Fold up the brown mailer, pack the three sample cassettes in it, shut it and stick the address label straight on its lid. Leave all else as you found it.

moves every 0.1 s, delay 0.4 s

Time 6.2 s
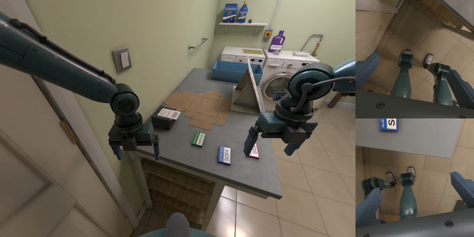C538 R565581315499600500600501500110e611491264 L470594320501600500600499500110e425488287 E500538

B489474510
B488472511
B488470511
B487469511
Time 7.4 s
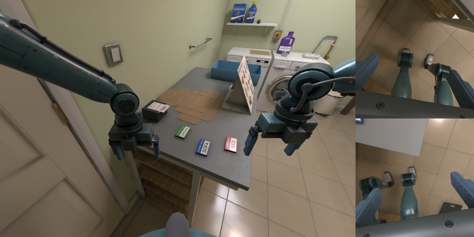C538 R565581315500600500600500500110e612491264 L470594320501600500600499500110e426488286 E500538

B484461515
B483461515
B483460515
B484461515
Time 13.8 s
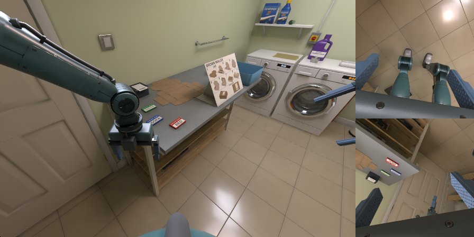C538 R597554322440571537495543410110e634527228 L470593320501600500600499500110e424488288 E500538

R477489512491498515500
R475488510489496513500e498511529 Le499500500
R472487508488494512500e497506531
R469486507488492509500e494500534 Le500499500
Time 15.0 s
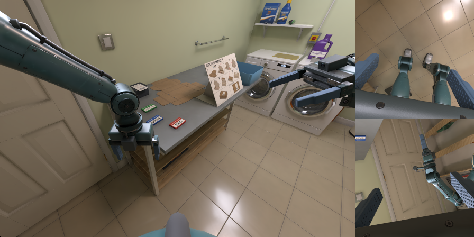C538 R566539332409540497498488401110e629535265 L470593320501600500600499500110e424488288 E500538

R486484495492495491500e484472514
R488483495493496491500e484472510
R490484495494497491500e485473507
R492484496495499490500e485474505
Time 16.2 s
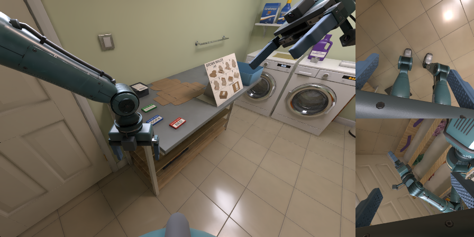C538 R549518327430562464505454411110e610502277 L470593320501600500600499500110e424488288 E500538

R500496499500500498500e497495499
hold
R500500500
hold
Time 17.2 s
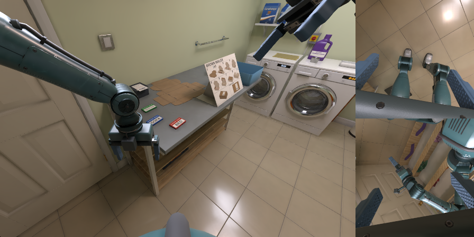C538 R548514325435567464500452412110e606497276 L470594320501600500600499500110e424488288 E500538

L506498512507511497500
L508498515509514496500
L511497518511517495500
L514494519513519495500
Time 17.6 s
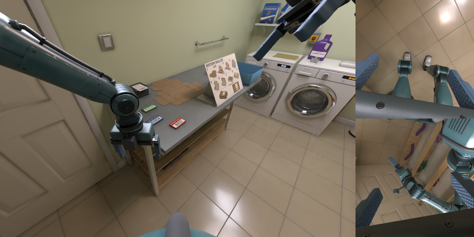C538 R548514325435567464500452412110e606497276 L471594323504600506600497492110e423488288 E500538

L517492519515522495500
L519490518516525494500
L522487517518527494500
L526483515520529494500
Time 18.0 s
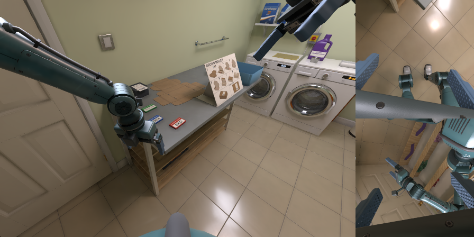C538 R548514325435567464500452412110e606497276 L476592330514597520594494466110e421489288 E500538

L529480511521532494500e488506499
L530478507523534494500
L530475502524536494500
L531471495526537494500
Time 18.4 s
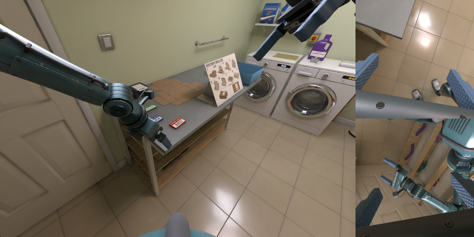C538 R548514325435567464500452412110e606497276 L486586338534587536571501430110e418490287 E500538

L530468489529538494500
L526468483531539495500
L522468478533540495500e486506497
L517468473535540495500e484508496
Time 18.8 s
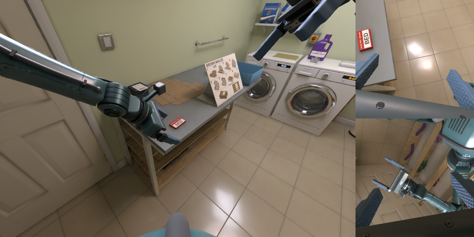C538 R548513325435567464500452412110e606497276 L500574339563568539526529408110e413493287 E500538

L510471469537540496500e483510496
L503475467539540497500e483510495
L495480468540539498500e483510494
L488485469542539498500
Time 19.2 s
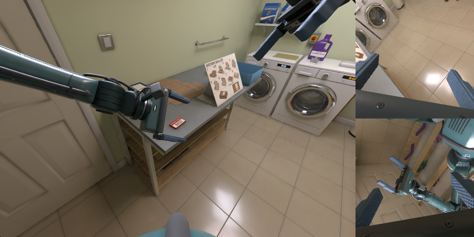C538 R548514325435567464500452412110e606497276 L509560329586546521478572434110e406496285 E500538

L481492472542538499500
L474499476541536500500
L469505480541535501500e483511491
L465511486538534503500e484512492
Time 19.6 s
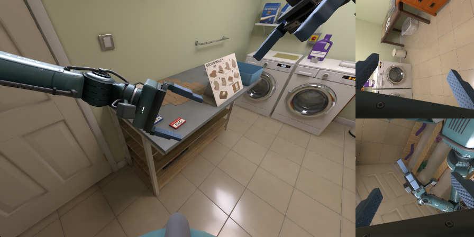C538 R548514325435567464500452412110e606497276 L508551314592538492462592509110e398500282 E500538

L461515493536533506500e486511492
L458517499534531508500e487510492
L454518503532530509500e487509491
L453518508528527511500e488509491
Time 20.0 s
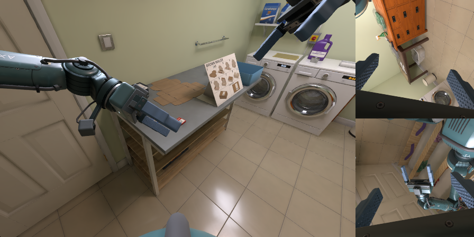C538 R548514325435567464500452412110e606497276 L494552305581552472485563576110e391504278 E500538

L452516512525525512500e490508491
L452513514523523513500e491508491
L453511515520521514500e491507491
L454508515517518515500e493507493
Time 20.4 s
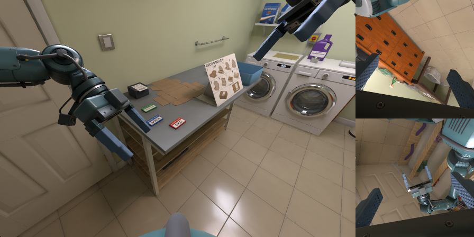C538 R548514325435567464500452412110e606497276 L474560306559576472520519596110e385509274 E500538

L457505515514515515500e494506494
L459503515511513514500e494506494
L463501513509512513500e495505495
L467500510508510512500e496504495
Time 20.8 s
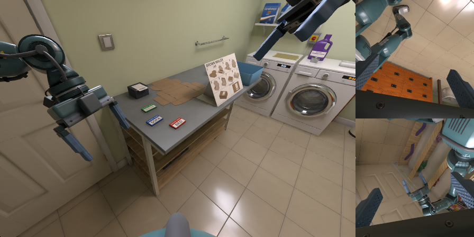C538 R548513325435567464500452412110e606497276 L453565313534593484549497587110e380513270 E500538

L472499508506507510500e496504495
L476498507504506509500
L481498505503504507500
L486499504503503505500
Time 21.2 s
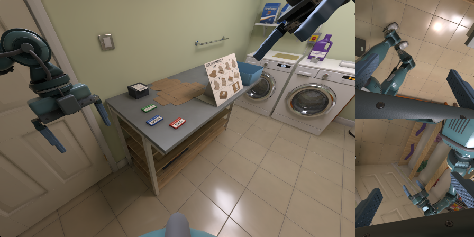C538 R548514325435567464500452412110e606497276 L436566318513599495565496576110e378515267 E500538

L491499502502502504500
hold
hold
hold
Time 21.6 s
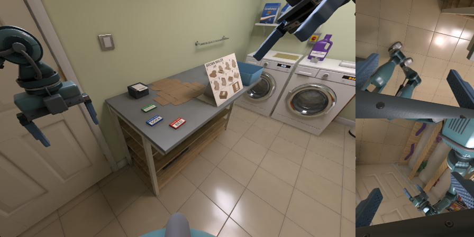C538 R548514325435567464500452412110e606497276 L427565321502600500571499571110e377516265 E500538

R500502500 L500503500
R500508500e499507500 L500508500e500510501
R500515500e499515500 L500515500e500518501
R500521500e500520500 L500521500e500521500
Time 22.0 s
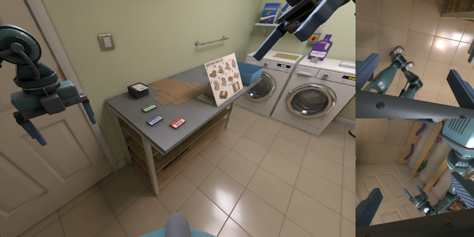C538 R548514325435567464500452412110e606497276 L426565321500600500571500570110e377516265 E500538

R500525500e502522500 L500525500e500522500
R500524500e502522500 L500524500e500522500
R500521500e500520500 L500520500e500520500
R500520500e500520500 L500520500e500520500
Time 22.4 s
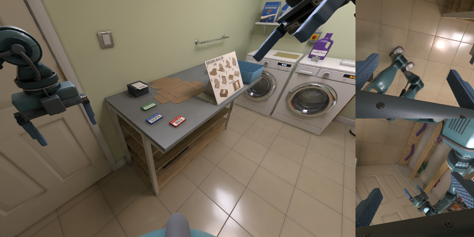C538 R548514325435567464500452412110e606497276 L426566321500600500571500570110e376517265 E500538

R500519500e500520500 L500520500e500520500
R500519500e500520500 L500519500e500520500
R500520500e500520500 L500520500e500520500
R500520500e500520500 L500520500e500520500
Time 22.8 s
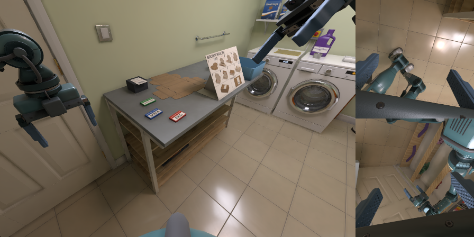C538 R548515325435567464500452412110e607497276 L426567321500600500571500570110e376517265 E500538

R500518500e499519500 L500518500e501519500
R500512500e497516500 L500512500e501516500
Re498509500
hold
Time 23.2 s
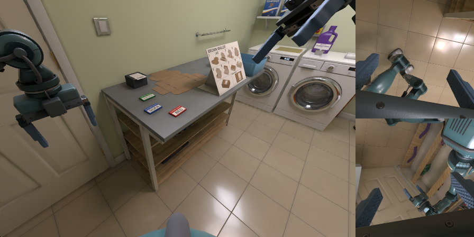C538 R548515325435567464500452412110e607497276 L426567321500600500571500570110e376517265 E500538

hold
hold
hold
R500501500
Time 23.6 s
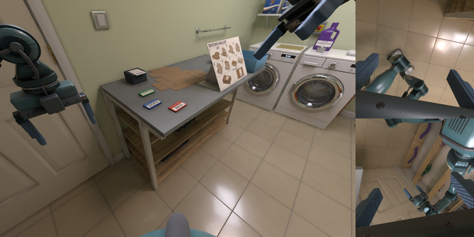C538 R548513325435567464500452412110e606497276 L426565321500600500571500570110e377516265 E500538

B501499501
B502497502
B503495503
B505493504
B506492505
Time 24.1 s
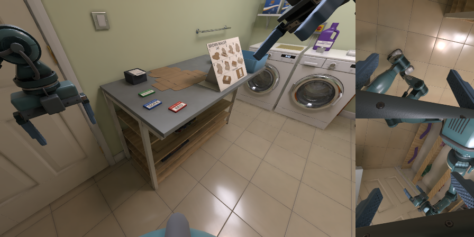C538 R548513325435567464500452412110e606497276 L426565321500600500571500570110e377517265 E500538

B508490506
B509488507
B510486508
B512484509
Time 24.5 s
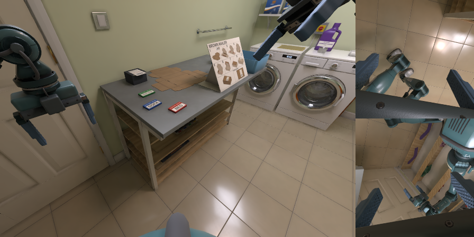C538 R548513325435567464500452412110e606497277 L426565321500600500571500570110e377517265 E500538

B513483511
B515481512
B516480513
B517478513
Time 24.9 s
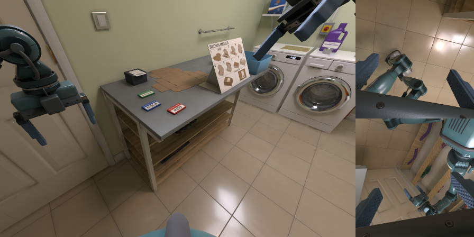C538 R548513325435567464500452412110e607497277 L426565321500600500571500570110e377517265 E500538

B518477514
B519475515
B520473517
B521472518
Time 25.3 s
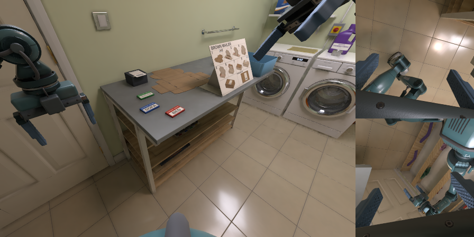C538 R548514325435567464500452412110e607497278 L426565321500600500571500570110e378517265 E500538

B522471518
B524470518
B525469519
B525467520
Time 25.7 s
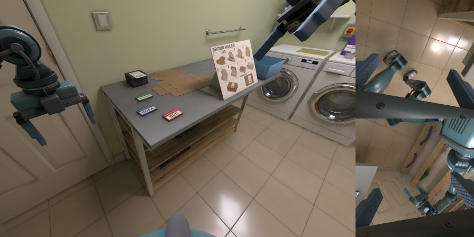C538 R548514325435567464500452412110e607497278 L426565321500600500571500570110e378517265 E500538

B526466521
B527465521
B528465522
B528464523
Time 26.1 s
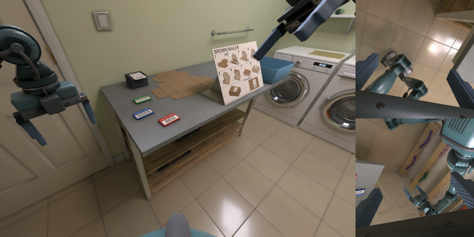C538 R548514325435567464500452412110e608497278 L426565321500600500571500570110e378517265 E500538

B528463523
B529463523
B530462524
B530462524
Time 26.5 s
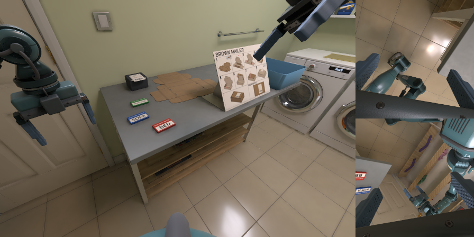C538 R548514325435567464500452412110e608497279 L426565321500600500571500570110e378517265 E500538

B530461523
B530461523
B530461524
B530462525
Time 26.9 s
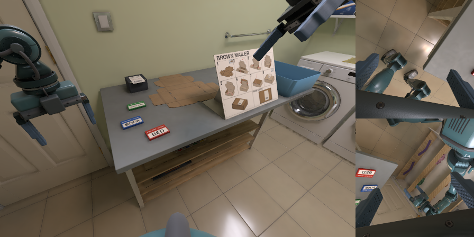C538 R548514325435567464500452412110e608497279 L426565321500600500571500570110e378517265 E500538

B531462524
L500500500 B531461524
B530461524
B530461524
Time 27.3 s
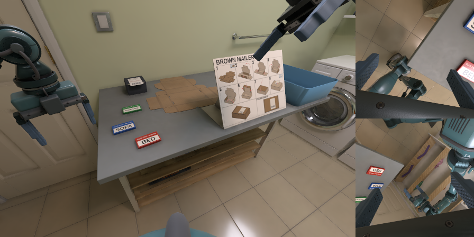C538 R548514325435567464500452412110e607497279 L426565321500600500571500570110e378517265 E500538

B530462523
R500500500 B529462523
B529463523
B528464523
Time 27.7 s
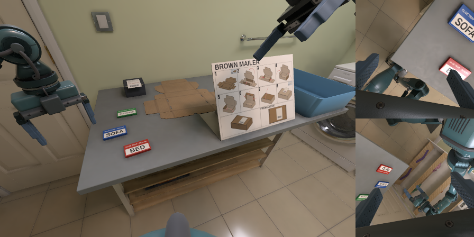C538 R548514325435567464500452412110e608497279 L426565321500600500571500570110e378517266 E500538

B528464523
B527465522
B527465521
B526467520
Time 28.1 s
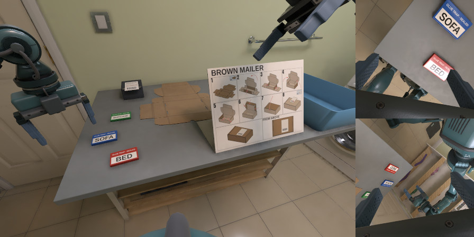C538 R548513325435567464500452412110e608497279 L426565321500600500571500570110e378517266 E500538

B525468520
B524469520
B523470518
B523471518
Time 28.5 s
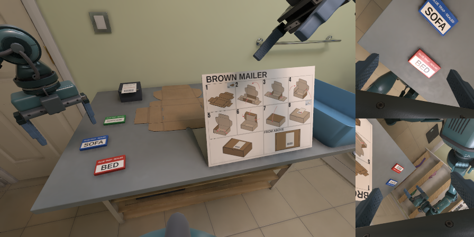C538 R548513325435567464500452412110e607497278 L426565321500600500571500570110e378517266 E500538

B521472517
B520474516
B519476515
B518477514
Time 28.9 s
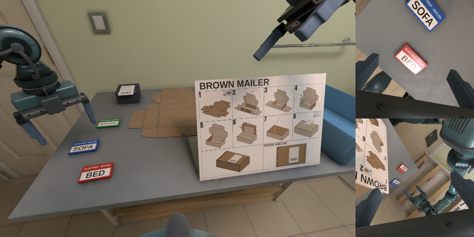C538 R548513325435567464500452412110e607497278 L426565321500600500571500570110e378517266 E500538

B516478513
B515479513
B514481512
B513483510
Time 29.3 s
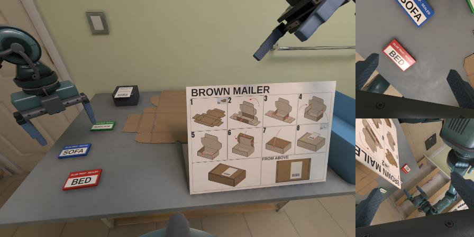C538 R548514325435567464500452412110e607497278 L426565321500600500571500570110e378517265 E500538

B512485509
B510487508
B509489507
B507490506
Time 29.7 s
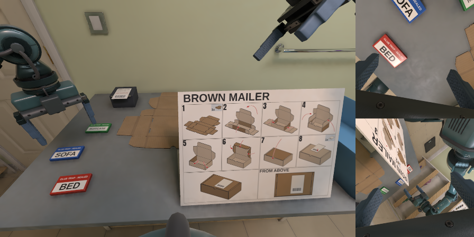C538 R548514325435567464500452412110e607497277 L426565321500600500571500570110e377517265 E500538

B506492505
B504494504
B503496502
B502498501
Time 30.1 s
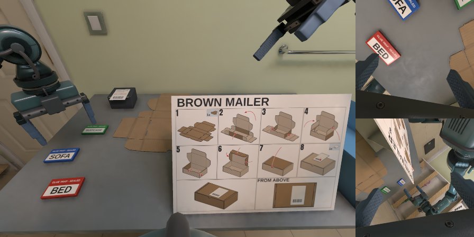C538 R548514325435567464500452412110e607497277 L426565321500600500571500570110e377517265 E500538

hold
hold
hold
hold
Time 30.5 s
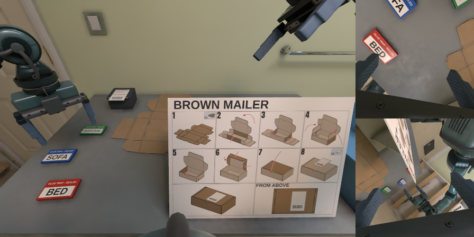C538 R548514325435567464500452412110e606497276 L426565321500600500571500570110e377517265 E500538

hold
R503518496500500500460
R507536493500499500460
R509540491499499500460
R507537490499499500463e516513491
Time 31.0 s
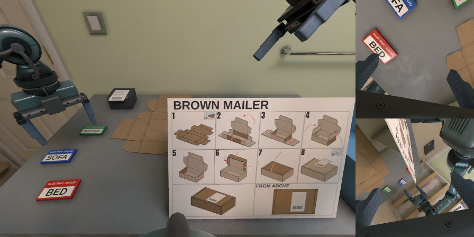C538 R548514325435567464500452412110e606497276 L426565321500600500571500570110e376517265 E500538

R503532489e514512491
R501527487e515518493
R501525487
R501522488
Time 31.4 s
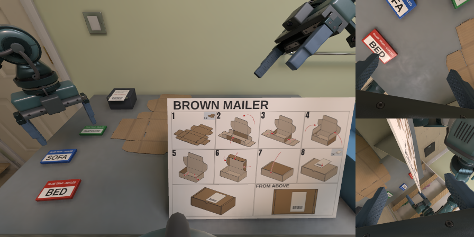C538 R551528322436567463500451413083e614503273 L426565321500600500571500570110e376516265 E500538

R500514492
hold
hold
hold
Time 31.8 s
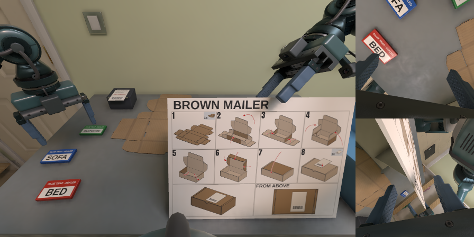C538 R551540316436567462501451413060e620510269 L426565321500600500571500570110e376516265 E500538

R500499500500500500460
R500499500501500499460
R500499500501500499460
R500500500500500500460
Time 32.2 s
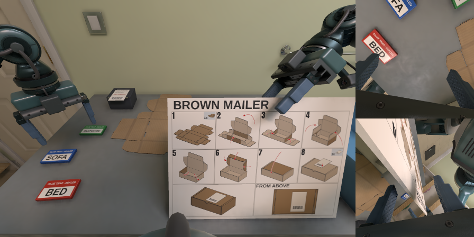C538 R551542315436567462501451413060e620511269 L426565321500600500571500570110e377516265 E500538

R500500500500500500464
hold
R500500500
R500499500
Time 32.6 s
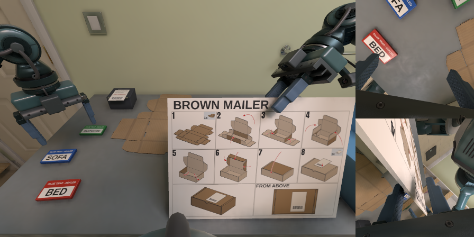C538 R551542315436567463500452412027e620510269 L426565321500600500571500570110e377516265 E500538

R500493500
R500487501
R500482500
R500483499
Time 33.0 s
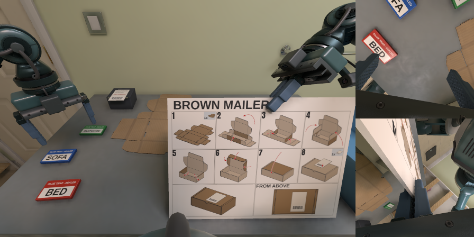C538 R551542315436567462500451413003e620510269 L426565321500600500571500570110e377516265 E500538

R500489500499500501500
R500496500
hold
hold
